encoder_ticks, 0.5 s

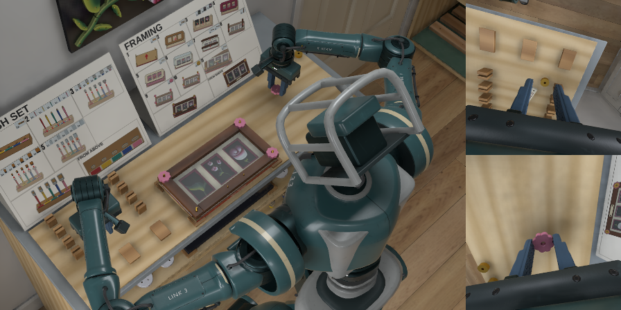R joints 77 53 -78 97 -97 92 -55, 479 -275 69, 0 0 -100, 99 14 0, 32. L joints 92 80 -86 108 -88 94 -151, 398 402 131, 0 0 -100, 0 100 0, 35. Torso joints 385. Base. Camera -326 693 1588, 39 -39 -83, -67 -74 3
2924,2653,1158,3155,939,3098,1427,32,3090,2953,1064,3281,1046,3123,330,35,385,0,0,2048

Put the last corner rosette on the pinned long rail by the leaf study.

2973,2547,1143,3252,967,3140,1591,19,3092,2953,1066,3281,1048,3126,330,35,383,0,0,2048
